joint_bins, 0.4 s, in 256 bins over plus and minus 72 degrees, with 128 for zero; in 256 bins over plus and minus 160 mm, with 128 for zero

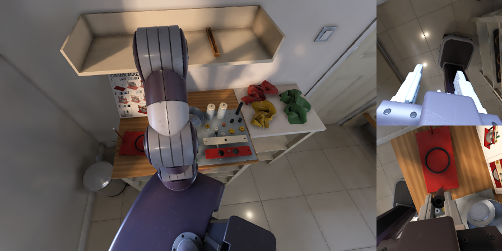R joints 60 -6 41 117 40 31 -115, 263 -386 290, 31 12 -94, 35 -94 -1, 21. L joints 17 -5 24 138 0 23 -17, 260 249 293, 0 0 -100, 0 -100 0, 60. Torso joints 831. Base. Head -67 58. Camera -32 -64 892, 21 -49 -85, -92 -40 0

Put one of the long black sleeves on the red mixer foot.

128 132 142 121 141 120 113 0 128 128 128 128 128 128 128 163 128 128 128 128 128 128
